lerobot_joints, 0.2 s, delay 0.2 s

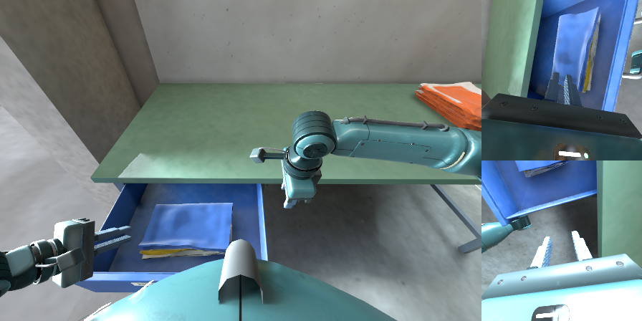R joints 81 40 -86 123 75 -91 -6, 381 -117 893, 13 0 -99, 99 -2 13, 40. L joints 83 108 -127 139 48 -12 -56, 303 280 839, 60 -47 -65, -73 2 -69, 12. Torso joints 355. Base. Head 0 45. Camera 111 0 1285, 71 0 -71, 0 -100 0
{"right_j1.pos": 80.7, "right_j2.pos": 39.7, "right_j3.pos": -86.3, "right_j4.pos": 123.2, "right_j5.pos": 75.3, "right_j6.pos": -91.4, "right_j7.pos": -6.0, "right_grip.pos": 36, "left_j1.pos": 83.4, "left_j2.pos": 107.9, "left_j3.pos": -127.4, "left_j4.pos": 139.2, "left_j5.pos": 48.0, "left_j6.pos": -12.0, "left_j7.pos": -56.2, "left_grip.pos": 11, "t1.pos": 355.2, "forward.pos": 0.0, "left.pos": 0.0, "turn_left.pos": 0.0, "pan.pos": -0.1, "tilt.pos": 45.1}

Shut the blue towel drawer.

{"right_j1.pos": 80.7, "right_j2.pos": 39.7, "right_j3.pos": -86.3, "right_j4.pos": 123.2, "right_j5.pos": 75.3, "right_j6.pos": -91.4, "right_j7.pos": -6.0, "right_grip.pos": 36, "left_j1.pos": 85.0, "left_j2.pos": 114.6, "left_j3.pos": -140.5, "left_j4.pos": 136.9, "left_j5.pos": 37.6, "left_j6.pos": 5.5, "left_j7.pos": -62.2, "left_grip.pos": 11, "t1.pos": 355.2, "forward.pos": 0.0, "left.pos": -0.2, "turn_left.pos": 0.0, "pan.pos": -0.1, "tilt.pos": 45.0}
